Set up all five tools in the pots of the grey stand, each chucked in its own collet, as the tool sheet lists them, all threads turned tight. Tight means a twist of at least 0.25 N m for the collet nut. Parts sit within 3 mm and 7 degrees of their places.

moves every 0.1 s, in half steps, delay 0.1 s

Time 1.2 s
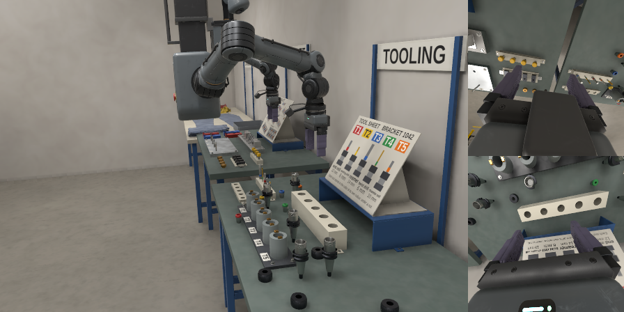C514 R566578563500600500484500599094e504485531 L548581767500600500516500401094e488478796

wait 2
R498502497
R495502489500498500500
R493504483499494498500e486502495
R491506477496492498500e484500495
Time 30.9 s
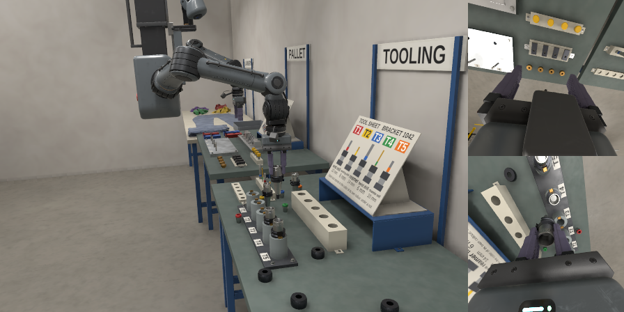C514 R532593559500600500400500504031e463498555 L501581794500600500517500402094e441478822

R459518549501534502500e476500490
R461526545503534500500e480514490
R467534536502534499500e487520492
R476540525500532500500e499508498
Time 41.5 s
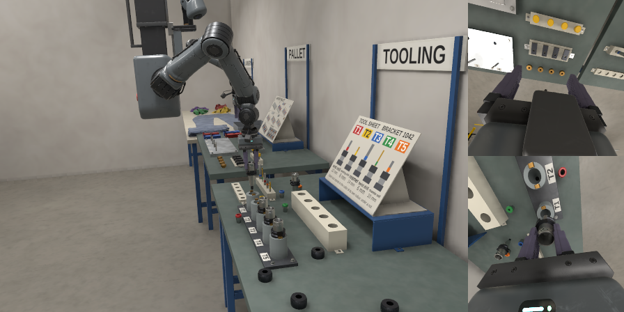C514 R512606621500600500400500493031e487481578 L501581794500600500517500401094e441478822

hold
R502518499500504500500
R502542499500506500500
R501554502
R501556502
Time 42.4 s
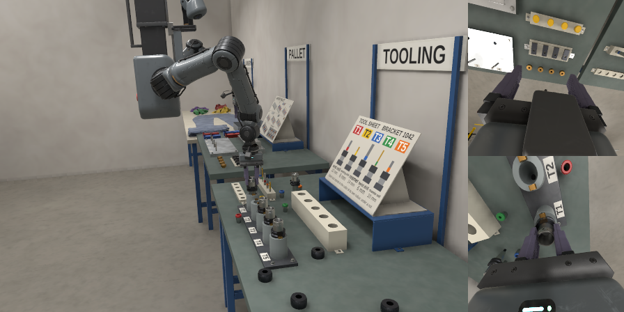C514 R512624621500600500400500496031e496492582 L501581794500600500517500401094e441478822

R502510499
R500508500
R500506500
hold
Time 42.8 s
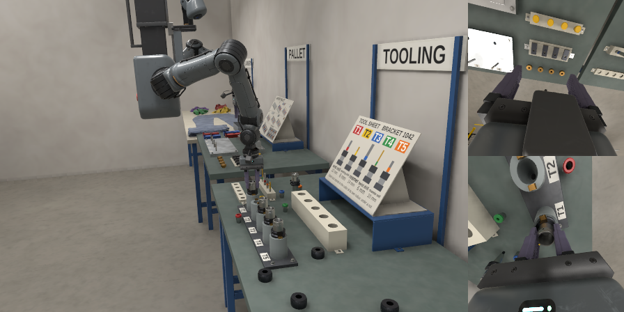C514 R512627621500600500400500496031e498495583 L501581793500600500517500401094e441478822

hold
R500502500500500500515
hold
hold
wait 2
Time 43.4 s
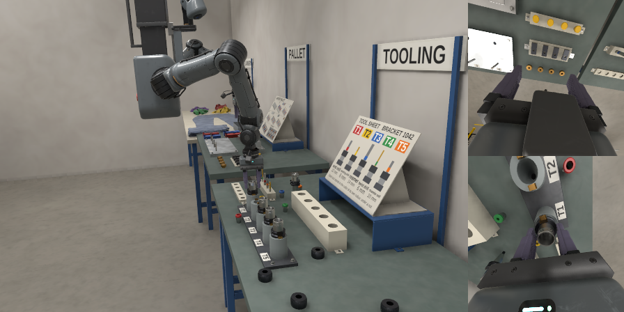C514 R512627621500600500400500496046e498495583 L501581794500600500517500402094e441478822

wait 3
R500496500 L500496500
R500484500e500484500 L500484500e500484500
R500468500e500468500 L500468500e500466500
R500456500e499456498 L502454499e500456500
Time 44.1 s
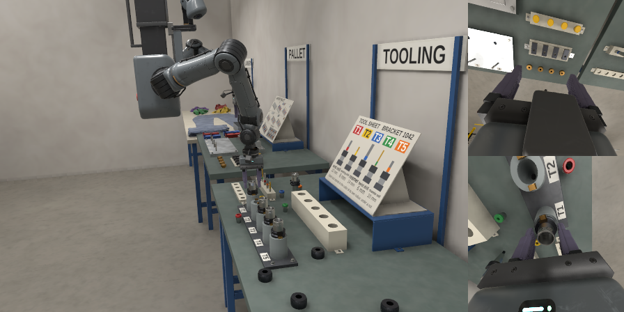C514 R512625621500600500400500496046e498491583 L501578794500600500517500402094e441474822

R500448500e495450496 L500448500e497454500
R500452500e496452498 L500452500e497456500
R500460500e500460500 L500460500e500460500
R500462500e500462500 L500462500e500460500
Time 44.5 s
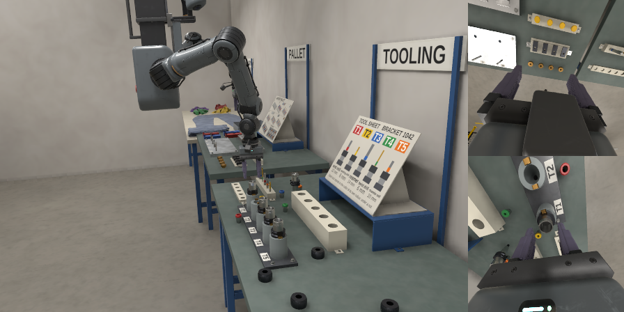C514 R512614621500600500400500496046e497481582 L501568793500600500517500401094e440465822

R500464500e500462500 L500464500e500462500
R500474500e504470502 L500474500e504466502
Re505484504 L500488500e506480501
R500498500
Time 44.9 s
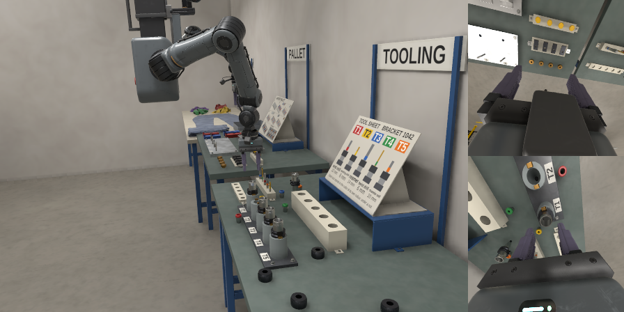C514 R512608621500600500400500496046e497476583 L501561793500600500517500401094e441459822

hold
hold
hold
R500498500 L500498500
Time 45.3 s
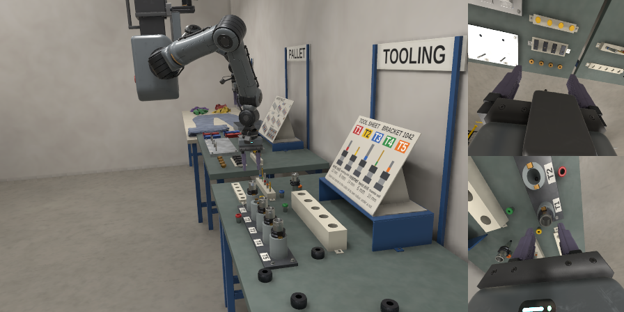C514 R512608621500600500400500496046e498475583 L501561793500600500517500401094e441458822

R500488500e500488500 L500490500e500490500
R500474500e500472500 L500474500e500474500
R501460502e499460498 L501458502e500462500
R501450502e495452496 L500450500e497456500
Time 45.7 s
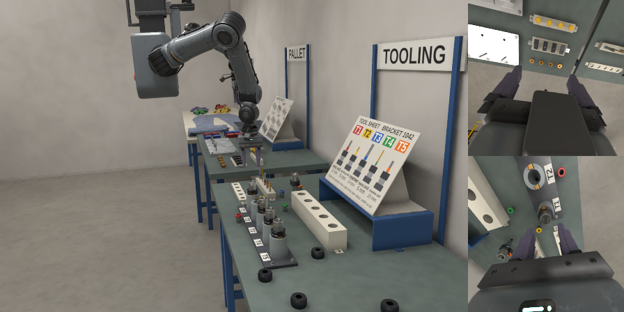C514 R512603621500600500400500496046e498472583 L501557794500600500517500401094e441455822

R500452500e496454498 L500452500e497458500
R499458498e499458498 L500458500e500460500
R500462500e500460500 L500462500e502460499
R500462500e500462500 L500464500e502462499
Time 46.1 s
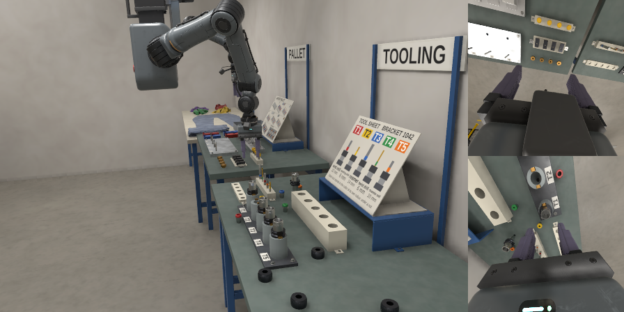C514 R512593621500600500400500496046e497462582 L501546794500600500517500401094e440446822

R500468500e503466500 L500466500e503464500
R500480500e505476504 L500478500e506472501
Re504490502 L500494500
hold
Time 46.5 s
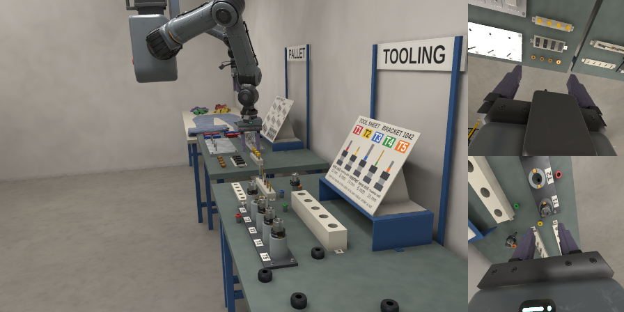C514 R512587621500600500400500496046e498455583 L502541794500600500517500401094e441438822

hold
hold
hold
hold
R502498496500502500500
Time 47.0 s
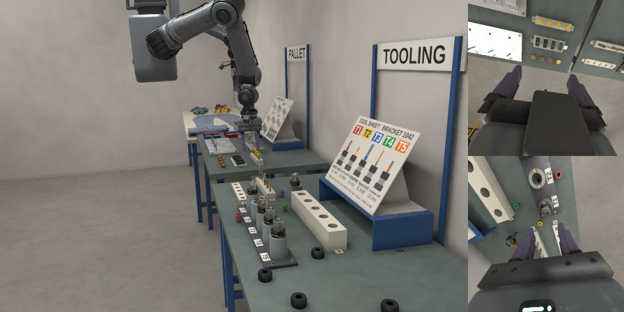C514 R512587621500600500400500496046e498455583 L501541794500600500517500401094e441438822

R507496490499502498500
R511494482499502496500
R516490474499504496500
R517488465498506497500
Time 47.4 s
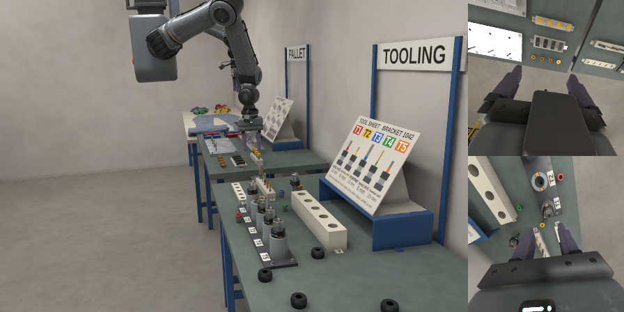C514 R514586618502600499400502498046e495454580 L501541794500600500517500401094e441438822

R519486459498508497500
R523484454498508494500
R523482446498508494500e471488474
R520482443498510494500e467486472
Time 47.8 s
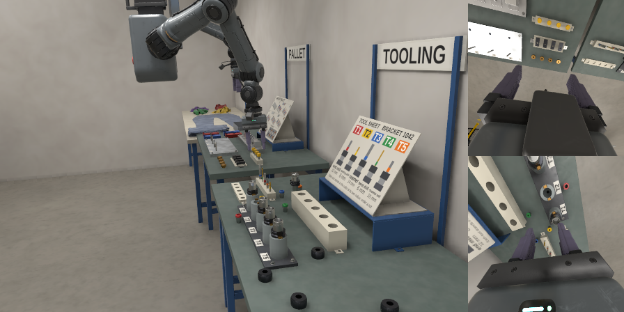C514 R519583609505600498400505503046e491453576 L501541794500600500517500401094e441438822

R521480440498512494500
R517482438500512493500
R514484438500512493500
R508488437501512494500
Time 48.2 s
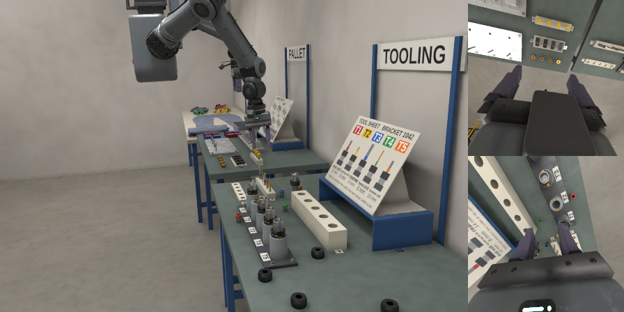C514 R523579594510599496401511513046e480451566 L501541794500600500517500401094e441438822

R504490440504512495500
R500496446505514494500e442522458
R497502452506512495500e443532460
R492510461509510496500e443536462
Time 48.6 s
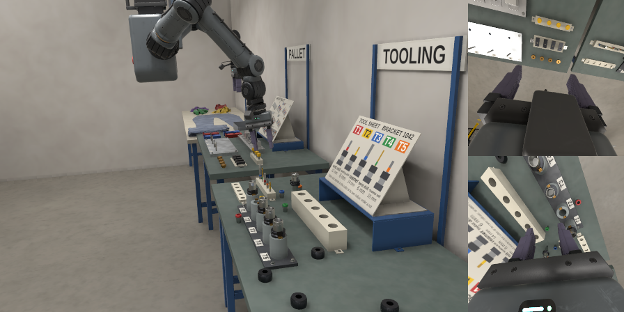C514 R523578583514599499403514522046e471453560 L501541793500600500517500401094e441438822

R490516473512510496500e445542466
R489524485513508498500e450554469
R490530500514506499500e457560475
R492536516517502500500e463564480
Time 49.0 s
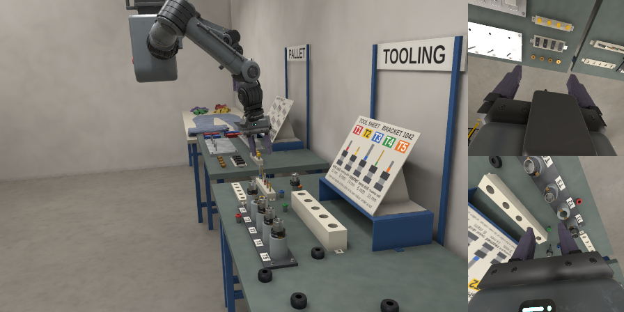C514 R521583578516598509406513530046e457466551 L501541793500600500517500401094e441438822

R496542532519500499500e473570487
R501544549520496497500e482574493
R506544565523492498500e487580499
R512542581523490498500e500582507
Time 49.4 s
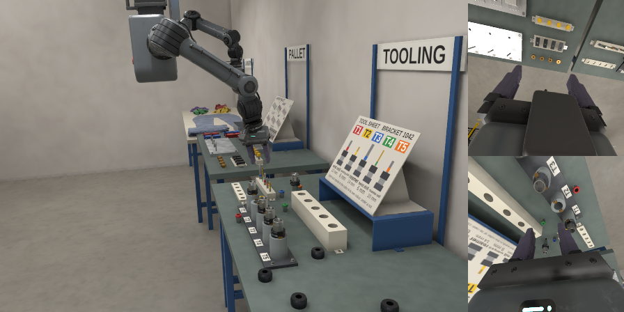C514 R521592588517595525405509529046e452483549 L501541794500600500517500402094e441438822

R516538597523486498500e513578515
R523530610522482496500e526574523
R523526620521478495500e533572528
R525518626520474493500e543566535
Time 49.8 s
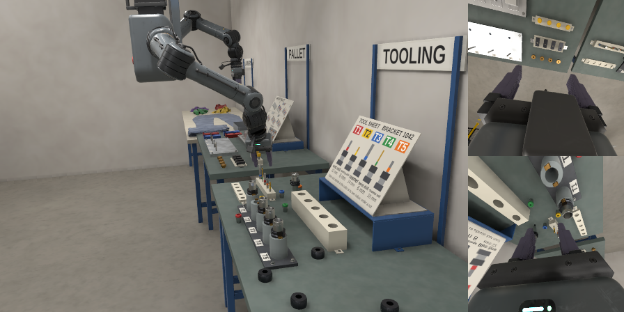C514 R525599609515590541402507519046e455496552 L501541794500600500517500401094e441438822

R524510631518470494500e553560543
R522504632515464494500e560550548
R515502630513460491500e565540552
R509500625509456489500e568530557
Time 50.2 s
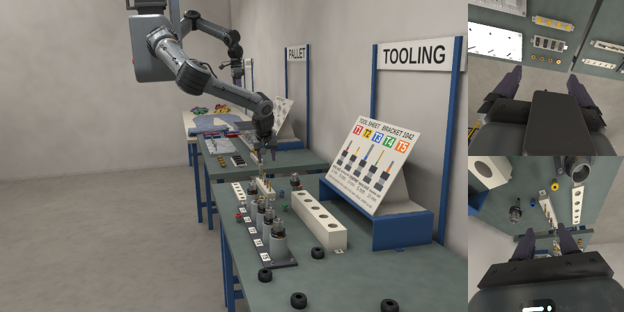C514 R530601641505583556401512491046e470512564 L501541794500600500517500402094e441438822

R502498615506452488500e569520561
R495500602503448488500e570510563
R492502588499446486500e572500564
R491502576495444484500e567492565
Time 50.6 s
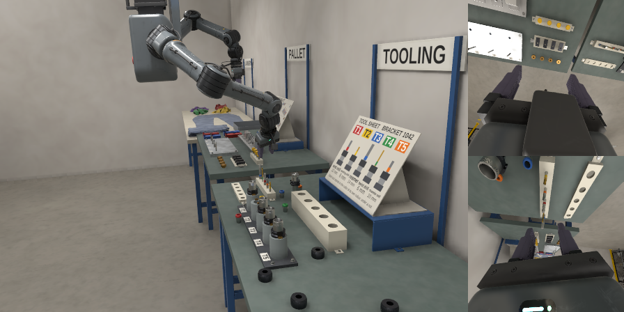C514 R529601662493581558411521459046e482514575 L501541794500600500517500402094e441438822

R495498561493444483500e566482566
R499500543491446484500e562474564
R509500526490448483500e555468559
R518498511487454482500e547466555
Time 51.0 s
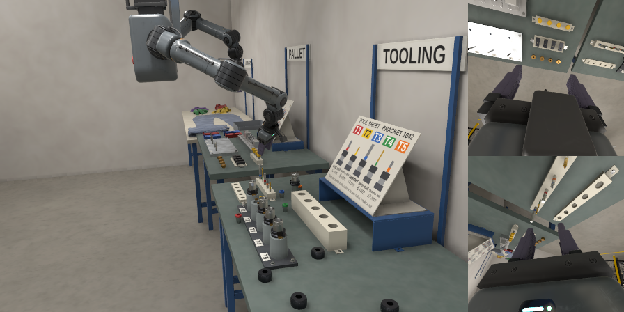C514 R529602674481586548439527426046e497511589 L501541794500600500517500402094e441438822

R529494496483460483500e542460551
R540492483480466483500e536458546
R550490473480472483500e532458541
R557488466480478483500e525458534
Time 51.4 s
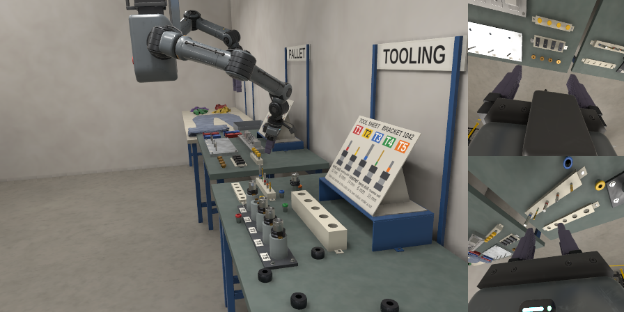C514 R536600673481593530467523408046e506502600 L501541794500600500517500401094e441438822

R561482458478482484500e524456532
R560480456479486485500e516460525
R558478458481490484500e515466521
R555476460482492486500e510468517
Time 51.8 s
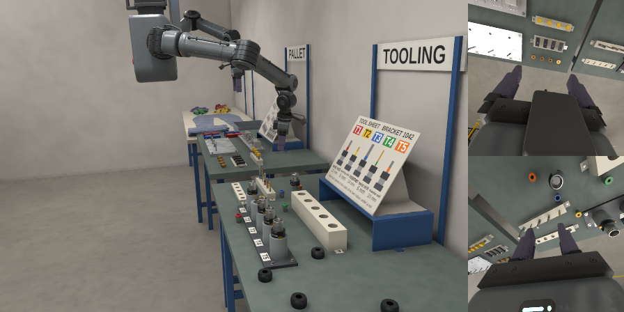C514 R551596662491599512483510402046e512491608 L501541794500600500517500401094e441438822

R548478465485494489500e506474515
R540480471489496491500e507478512
R530484476490498493500
R520486483492498493500
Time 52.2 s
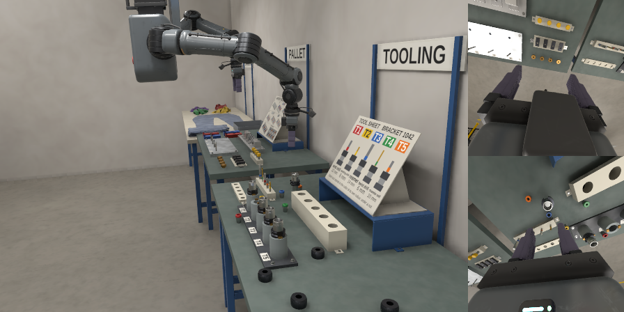C514 R559592656498600503487502401046e513487610 L501541794500600500517500402094e441438822

R513492491
hold
hold
hold
hold
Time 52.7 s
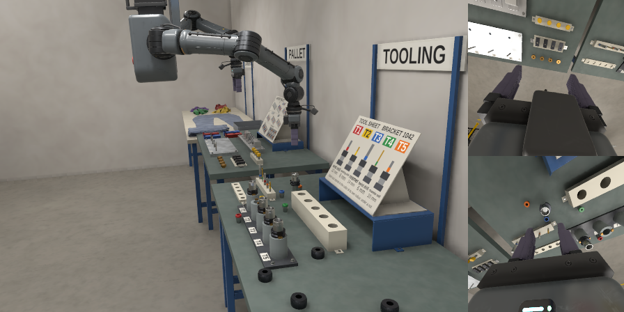C514 R562590654500600500488500401046e513486611 L501541794500600500517500402094e441438822

hold
R500506500e501504504 L500508500e500506500
R500520500e501518504 L500520500e500520500
R500534500e501534502 L500534500e500534500
R500544500e501544502 L500544500e502542499
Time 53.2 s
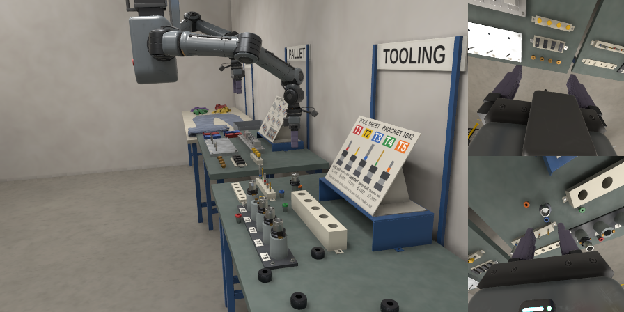C514 R562593654500600500488500401046e513487611 L501544794500600500517500401094e441440822

R500552500e500548503 L500552500e504546499
R500548500e500546503 L500548500e503544500
R498540501e500540500 L500540500e500540500
R500538500e500538500 L502536499e498540501
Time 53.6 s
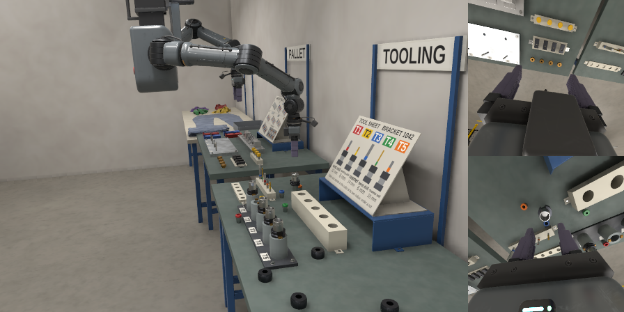C514 R562604654500600500488500401046e513497612 L501555794500600500517500402094e442450822

R499538498e500538500 L500538500e500538500
R500536500e500538500 L500538500e500536500
R500534500e500536500 L500534500e499536498
R500540500e501540502 L500538500e500540500
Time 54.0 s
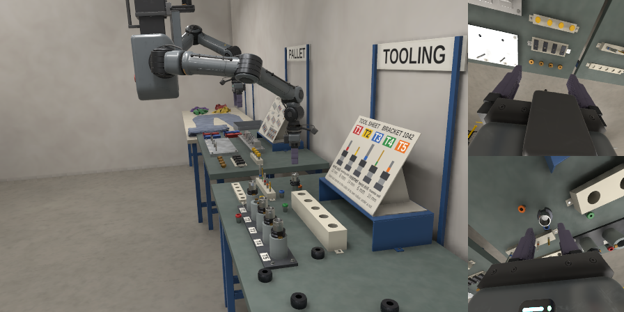C514 R562612654500600500487500401046e513506611 L501563793500600500517500402094e442458822

R500540500e501540502 L500540500e500540500
R500532500e500536500 L500532500e497536500
R500520500e500526497 L500520500e494528499
Re499510496
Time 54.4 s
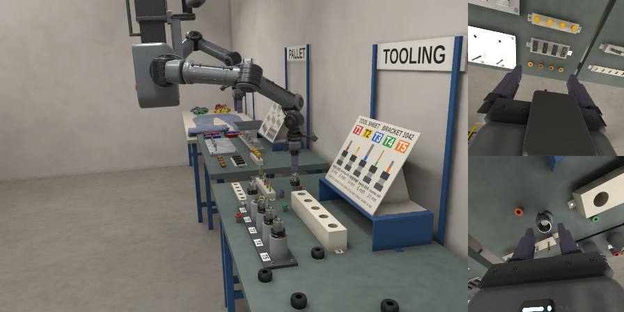C514 R562620654500600500488500401046e513514611 L501571793500600500517500402094e441467822

hold
hold
hold
hold
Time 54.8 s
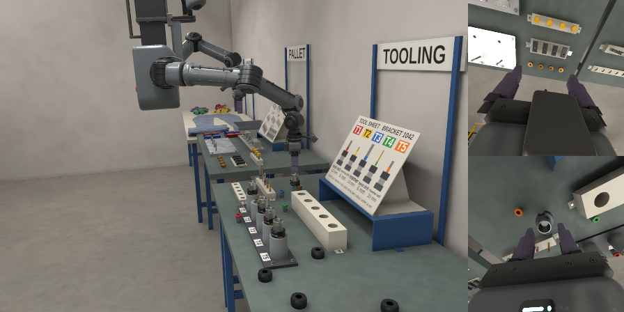C514 R562620654500600501488501401046e513515611 L501571793500600500517500401094e441468822

R502516503498500501500
R503530508
R500540507
R500542500499500498500
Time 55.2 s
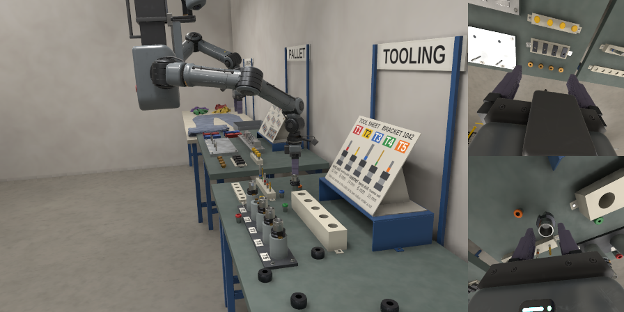C514 R562625655499600500488500401046e514518613 L501571794500600500517500402094e441468822

R500534497
R500522500
hold
R500502500
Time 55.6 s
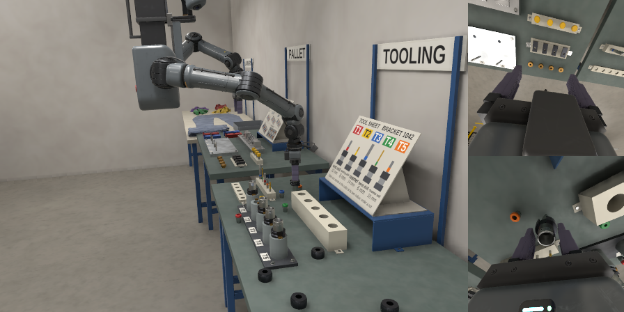C514 R562631655500600499487499401046e513522616 L501571793500600500517500401094e441468822

R500500500500500500460
R500502500500500500460
R500502500500500500460
hold
hold
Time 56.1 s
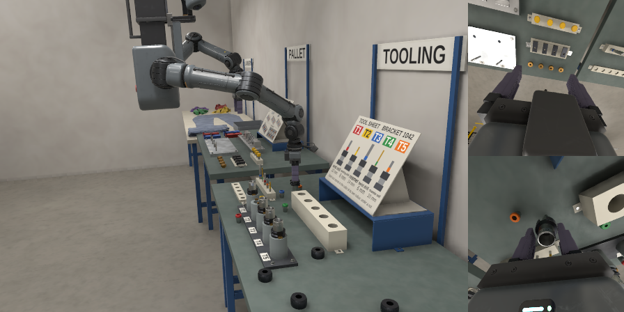C514 R562631655500600499487499401031e514522616 L501571793500600500517500401094e441468822

R500500500500500500469
hold
hold
R498492497500512500500 L484500526500492500500
R493482490500524500500 L464500553500482500500
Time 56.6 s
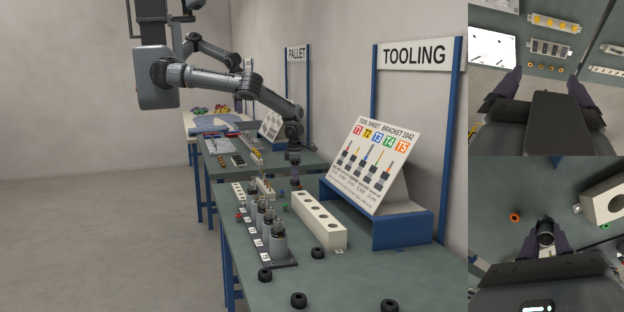C514 R562631655500600499486499401031e513522616 L501571794500600500518500402094e441468822

R481470477500530500500 L448500568500476500500
R471462460500534500500 L440500574500472500500
R460460445500536500500 L433500574500470500500e409538534
R456464443500536500500 L429500569501470502500e412524522
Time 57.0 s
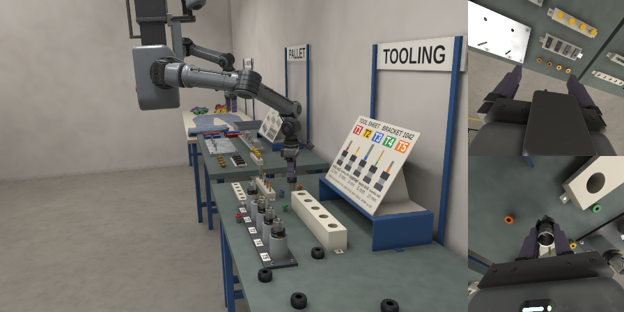C514 R557625649500600499463499407031e512520606 L489571810500600499537499407094e426474830

R459468448501534502500 L432500559501474502500e419520512
R462470451501532502500 L436500552503476500500e425516505
R463470450500532500500 L435502547503476500500e431488493
R461470447500532500500 L430500546500474500500e433458480
